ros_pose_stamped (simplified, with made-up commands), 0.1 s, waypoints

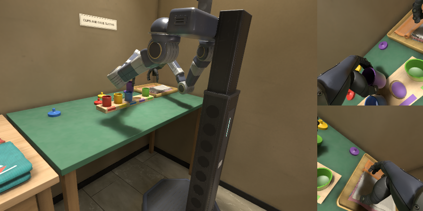R 569 -300 137, 0 0 -100, 100 0 0, 76, tips 15 1 124, 24 92 126, 6 92 125, -10 41 66, -22 39 60. L 577 -58 129, 0 0 -100, -99 16 0, 48, tips 15 -14 124, 24 -76 125, 6 -78 126, -10 -42 56, -22 -41 51. Base. Camera -380 798 417, 59 -74 -33, -77 -64 7
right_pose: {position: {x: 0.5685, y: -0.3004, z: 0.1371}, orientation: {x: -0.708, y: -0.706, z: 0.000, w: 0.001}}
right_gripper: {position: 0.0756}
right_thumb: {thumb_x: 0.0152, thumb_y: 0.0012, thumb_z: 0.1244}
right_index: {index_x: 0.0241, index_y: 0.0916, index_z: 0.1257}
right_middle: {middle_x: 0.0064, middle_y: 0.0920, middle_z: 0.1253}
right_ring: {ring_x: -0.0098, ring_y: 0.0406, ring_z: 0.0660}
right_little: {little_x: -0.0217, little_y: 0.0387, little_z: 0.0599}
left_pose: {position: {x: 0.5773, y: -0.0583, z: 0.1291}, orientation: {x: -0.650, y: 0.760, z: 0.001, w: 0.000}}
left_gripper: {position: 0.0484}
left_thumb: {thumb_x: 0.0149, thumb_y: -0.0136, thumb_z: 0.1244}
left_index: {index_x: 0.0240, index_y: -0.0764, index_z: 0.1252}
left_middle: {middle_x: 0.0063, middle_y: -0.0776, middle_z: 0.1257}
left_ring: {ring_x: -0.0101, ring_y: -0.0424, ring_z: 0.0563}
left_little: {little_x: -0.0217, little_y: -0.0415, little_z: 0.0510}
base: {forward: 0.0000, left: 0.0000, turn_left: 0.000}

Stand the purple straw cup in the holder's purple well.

right_pose: {position: {x: 0.5683, y: -0.2997, z: 0.1372}, orientation: {x: -0.708, y: -0.706, z: -0.001, w: -0.002}}
right_gripper: {position: 0.0762}
right_thumb: {thumb_x: 0.0143, thumb_y: 0.0004, thumb_z: 0.1244}
right_index: {index_x: 0.0240, index_y: 0.0918, index_z: 0.1256}
right_middle: {middle_x: 0.0063, middle_y: 0.0925, middle_z: 0.1253}
right_ring: {ring_x: -0.0099, ring_y: 0.0406, ring_z: 0.0655}
right_little: {little_x: -0.0215, little_y: 0.0387, little_z: 0.0600}
left_pose: {position: {x: 0.5555, y: -0.0730, z: 0.1211}, orientation: {x: -0.662, y: 0.749, z: 0.000, w: 0.001}}
left_gripper: {position: 0.0338}
left_thumb: {thumb_x: 0.0161, thumb_y: -0.0283, thumb_z: 0.1225}
left_index: {index_x: 0.0235, index_y: -0.0689, index_z: 0.1242}
left_middle: {middle_x: 0.0061, middle_y: -0.0689, middle_z: 0.1239}
left_ring: {ring_x: -0.0096, ring_y: -0.0412, ring_z: 0.0574}
left_little: {little_x: -0.0210, little_y: -0.0407, little_z: 0.0517}
base: {forward: 0.0000, left: 0.0005, turn_left: 0.000}
